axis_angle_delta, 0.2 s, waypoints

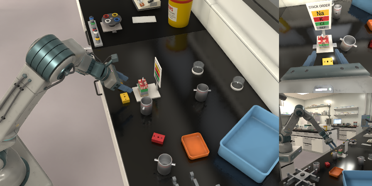R 630 24 89, 66 -30 -69, -43 -90 -1, 64. Camera 95 -659 937, 46 52 -72, 74 -67 -1

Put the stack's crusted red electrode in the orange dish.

position: 3.7 -0.9 1.9; rotation: 0.44 0.90 -0.03 9.2
